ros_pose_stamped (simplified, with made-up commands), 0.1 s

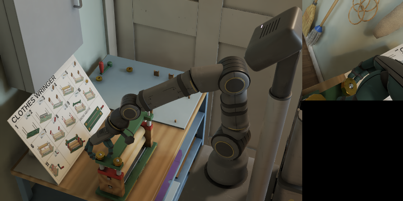R 436 182 187, -1 -1 -100, 90 44 -1, 37, tips 13 14 105, 17 64 106, 4 64 105. Base. Camera -86 1018 1249, 29 -70 -65, -93 -37 -1
pose: {position: {x: 0.4364, y: 0.1816, z: 0.1871}, orientation: {x: -0.527, y: -0.850, z: 0.006, w: 0.002}}
gripper: {position: 0.0372}
thumb: {thumb_x: 0.0132, thumb_y: 0.0142, thumb_z: 0.1047}
index: {index_x: 0.0175, index_y: 0.0639, index_z: 0.1057}
middle: {middle_x: 0.0036, middle_y: 0.0642, middle_z: 0.1051}
base: {forward: 0.0000, left: 0.0000, turn_left: 0.000}

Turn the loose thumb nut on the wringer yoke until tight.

pose: {position: {x: 0.4380, y: 0.1832, z: 0.1888}, orientation: {x: -0.318, y: -0.948, z: -0.003, w: -0.001}}
gripper: {position: 0.0375}
index: {index_x: 0.0174, index_y: 0.0639, index_z: 0.1057}
middle: {middle_x: 0.0036, middle_y: 0.0646, middle_z: 0.1050}
